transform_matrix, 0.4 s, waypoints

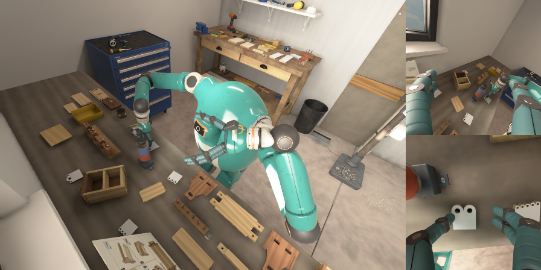R 350 -258 892, 4 0 -100, 12 -99 1, 67, tips 0 -43 146, 12 41 147, -12 41 147. L 352 185 1293, 61 -74 -29, -66 -68 33, 126, tips 0 75 145, 12 -74 147, -12 -74 147. Base. Camera 593 484 1673, -48 -54 -69, -80 60 9
right matrix: 0.993 0.116 0.037 0.350 0.116 -0.993 -0.001 -0.258 0.037 0.005 -0.999 0.892; gripper: 0.067; thumb: 0.000 -0.043 0.146; index: 0.012 0.041 0.147; middle: -0.012 0.041 0.147
left matrix: 0.436 -0.660 0.612 0.352 0.009 -0.676 -0.737 0.185 0.900 0.326 -0.289 1.293; gripper: 0.126; thumb: 0.000 0.075 0.145; index: 0.012 -0.074 0.147; middle: -0.012 -0.074 0.147
base: 0.000 0.000 0.000

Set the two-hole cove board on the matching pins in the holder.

right matrix: 0.995 0.097 -0.018 0.322 0.097 -0.995 0.006 -0.236 -0.017 -0.007 -1.000 0.882; thumb: 0.000 -0.042 0.146; index: 0.012 0.042 0.147; middle: -0.012 0.042 0.147
left matrix: 0.436 -0.660 0.612 0.352 0.009 -0.677 -0.736 0.185 0.900 0.327 -0.289 1.293
